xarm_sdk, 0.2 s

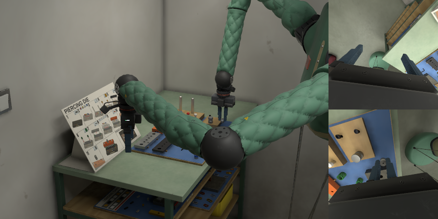R 397 -571 72, 0 0 -100, -91 42 0, 16. L 814 92 247, 0 0 -100, 0 -100 0, 110. Base. Camera 682 1642 960, 0 -94 -35, -100 0 0
right.set_servo_cartesian([397.2, -571.1, 72.0, 179.9, -0.2, -114.7])
right.set_gripper_position(127)
left.set_servo_cartesian([814.0, 91.7, 247.3, -179.9, 0.1, 0.0])
left.set_gripper_position(850)
base.move(0.0, 0.0, 0.0)

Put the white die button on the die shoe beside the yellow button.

right.set_servo_cartesian([428.4, -529.3, 78.6, 179.8, 0.0, -114.7])
right.set_gripper_position(4)
left.set_servo_cartesian([814.6, 91.0, 247.0, -179.8, 0.0, 0.0])
base.move(0.0, 0.1, 0.0)
